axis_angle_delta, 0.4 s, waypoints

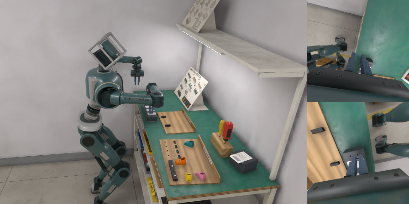R 376 -32 84, 0 0 -100, -100 3 0, 8. L 318 329 181, 0 0 -100, 100 -3 0, 16. Base. Camera -18 -1766 997, 21 88 -42, 98 -21 5

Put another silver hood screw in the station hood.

right position: 0.0 0.1 -0.4; rotation: 0.12 0.06 0.99 0.2; gripper: 0.5
left position: 0.0 0.0 0.0
base: 0.0 0.0 0.0
